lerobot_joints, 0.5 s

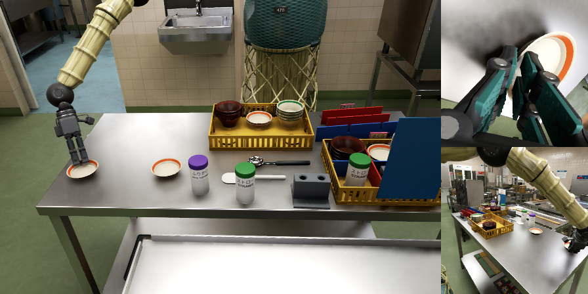R joints 97 36 9 46 27 -44 -3, 952 -613 30, 42 33 -85, 65 54 53, 8. Torso joints 756. Base. Camera 1756 103 697, -80 -21 -56, -22 97 -4
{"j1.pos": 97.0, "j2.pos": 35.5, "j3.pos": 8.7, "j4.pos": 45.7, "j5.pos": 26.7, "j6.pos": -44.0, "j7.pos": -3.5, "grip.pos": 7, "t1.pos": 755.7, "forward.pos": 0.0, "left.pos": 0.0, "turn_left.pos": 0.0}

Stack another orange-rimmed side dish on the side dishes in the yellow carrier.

{"j1.pos": 97.2, "j2.pos": 35.7, "j3.pos": 8.6, "j4.pos": 45.9, "j5.pos": 26.6, "j6.pos": -44.0, "j7.pos": -3.6, "grip.pos": 0, "t1.pos": 755.7, "forward.pos": 0.2, "left.pos": 0.0, "turn_left.pos": 0.0}
